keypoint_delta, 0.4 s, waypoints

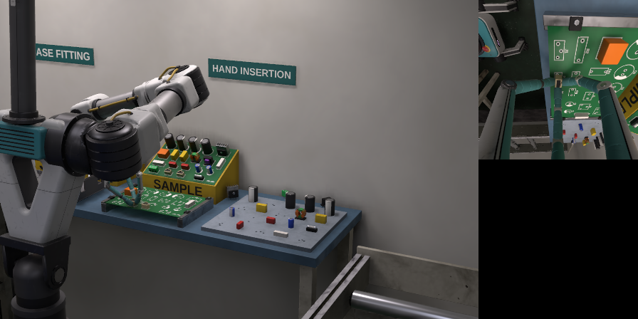R -309 759 2007, 35 93 -13, 79 -22 58, 7, tips 0 -11 198, 9 6 197, -8 4 198. Base. Camera 1604, 0 30 95, 100 0 0

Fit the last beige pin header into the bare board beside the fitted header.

R501514500504498503496500498t501515495i484483492m515491493 B500500500
